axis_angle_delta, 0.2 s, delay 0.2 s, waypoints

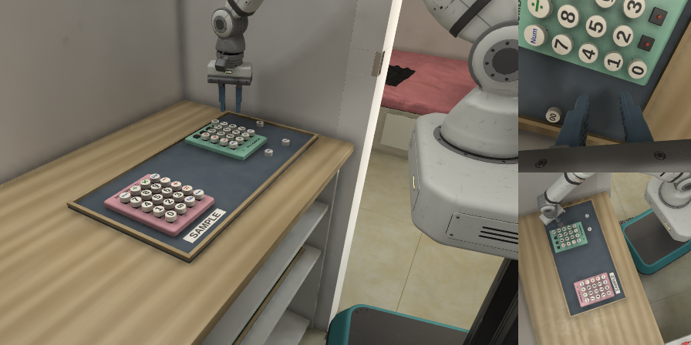R 626 -206 74, 0 -4 -100, 98 19 -1, 30. Base. Camera 278 765 482, 22 -83 -51, -96 -28 4

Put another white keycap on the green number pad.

position: -5.0 -4.4 -0.7; rotation: -0.13 0.03 -0.99 44.9
